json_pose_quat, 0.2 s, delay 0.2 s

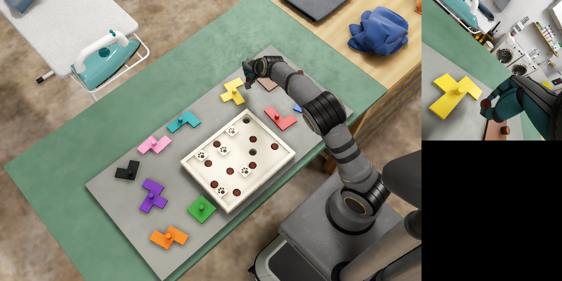R 610 -109 72, 1 0 -100, 96 -27 1, 9, tips 13 24 104, 13 53 106, 6 38 53. Base. Camera 4 559 1323, 36 -29 -89, -67 -75 -3
{"arm": {"position": [0.610, -0.109, 0.072], "rotation": [0.003, 0.798, 0.603, 0.001], "gripper": 0.009, "thumb": [0.013, 0.024, 0.104], "index": [0.013, 0.053, 0.106], "middle": [0.006, 0.038, 0.053]}, "base": [0.000, 0.000, 0.000]}

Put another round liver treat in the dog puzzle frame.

{"arm": {"position": [0.532, -0.025, 0.074], "rotation": [-0.001, 0.817, 0.576, 0.000], "gripper": 0.000, "thumb": [0.014, 0.034, 0.101], "index": [0.014, 0.042, 0.102], "middle": [0.006, 0.037, 0.053]}}
